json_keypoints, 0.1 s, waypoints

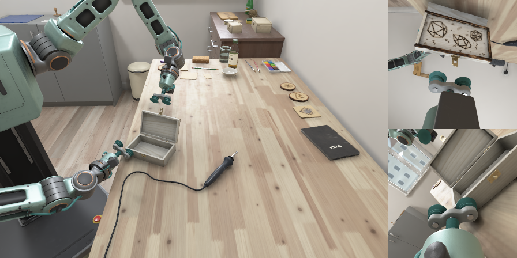R 379 283 33, -33 94 -5, 79 25 -56, 0. L 401 443 164, 38 -75 -53, 91 42 6, 40. Camera 991 -1 587, -55 58 -60, 72 69 0
{"right": {"points": [418.8, 169.5, 39.5, 370.9, 280.0, 38.8, 386.8, 285.0, 27.7]}, "left": {"points": [354.5, 533.6, 227.9, 427.8, 455.6, 165.9, 373.4, 430.6, 162.2]}}

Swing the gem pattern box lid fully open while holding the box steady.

{"right": {"points": [421.1, 169.3, 35.9, 371.4, 279.0, 36.6, 387.1, 284.3, 25.3]}, "left": {"points": [365.5, 500.1, 249.5, 435.4, 433.2, 172.5, 380.8, 408.9, 167.4]}}
